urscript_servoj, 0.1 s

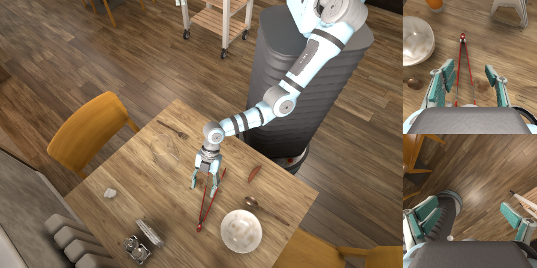R joints 68 21 46 9 -115 -16, 521 -387 1067, 0 0 -100, 0 -100 0, 120. L joints 33 25 50 -7 -66 57, 487 524 855, 23 50 -84, 91 -41 0, 66. Torso joints 428. Camera 462 833 1728, 2 -53 -85, -100 7 -6
servoj([1.1889, 0.3747, 0.8034, 0.1515, -2.0119, -0.2849]) # right
rq_move(0) # right
servoj([0.5798, 0.4350, 0.8758, -0.1158, -1.1476, 0.9931]) # left
rq_move(116) # left
set_torso([0.428])

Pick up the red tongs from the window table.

servoj([1.1878, 0.3745, 0.8059, 0.1517, -2.0136, -0.2842]) # right
servoj([0.6281, 0.4772, 0.8049, -0.0868, -1.1390, 0.9778]) # left
